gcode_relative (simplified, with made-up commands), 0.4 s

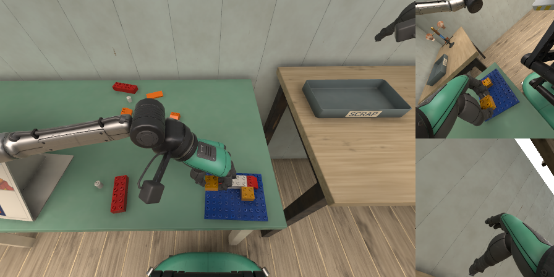R 637 -405 339, 81 -7 -58, 58 -5 82, 96, tips 15 -12 123, 21 106 124, 4 106 125, -13 107 122, -28 104 102. L 331 -11 82, 0 0 -100, 3 100 0, 25, tips 15 -25 124, 24 -65 125, 6 -65 125, -10 -40 58, -21 -41 53. Base. Head 0 43. Camera 161 0 491, 59 0 -81, 0 -100 0

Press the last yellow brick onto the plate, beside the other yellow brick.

T2 G91 G1 X-5.5 Y-24.6 Z-17.4 A-0.2 B0.1 C-1.0 S10.8
T2 M100 (ring) 0.4 -1.2 -1.0
T2 M100 (little) -0.3 -0.6 -1.0
